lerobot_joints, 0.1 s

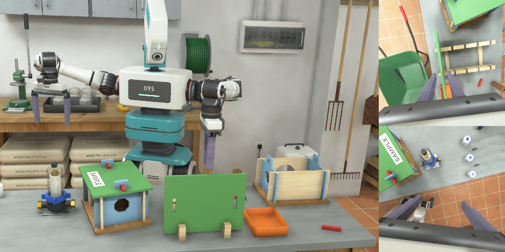R joints 132 62 -115 103 -69 99 -141, 419 -336 1110, 0 0 -100, 0 -100 0, 128. L joints 106 33 -99 42 99 -100 -58, 607 367 1080, 0 0 -100, -92 -39 0, 36. Torso joints 389. Base. Camera 1901 577 1592, -94 -20 -28, -22 97 4
{"right_j1.pos": 132.2, "right_j2.pos": 61.7, "right_j3.pos": -114.8, "right_j4.pos": 102.9, "right_j5.pos": -68.5, "right_j6.pos": 98.6, "right_j7.pos": -141.3, "right_grip.pos": 100, "left_j1.pos": 106.0, "left_j2.pos": 32.9, "left_j3.pos": -99.1, "left_j4.pos": 41.9, "left_j5.pos": 99.2, "left_j6.pos": -99.6, "left_j7.pos": -58.4, "left_grip.pos": 28, "t1.pos": 389.3, "forward.pos": 0.0, "left.pos": 0.0, "turn_left.pos": 0.0}

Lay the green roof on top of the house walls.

{"right_j1.pos": 132.2, "right_j2.pos": 61.7, "right_j3.pos": -114.8, "right_j4.pos": 102.9, "right_j5.pos": -68.5, "right_j6.pos": 98.6, "right_j7.pos": -141.3, "right_grip.pos": 100, "left_j1.pos": 105.5, "left_j2.pos": 32.8, "left_j3.pos": -99.0, "left_j4.pos": 42.0, "left_j5.pos": 99.1, "left_j6.pos": -99.2, "left_j7.pos": -58.2, "left_grip.pos": 28, "t1.pos": 389.2, "forward.pos": 0.0, "left.pos": 0.0, "turn_left.pos": 0.0}
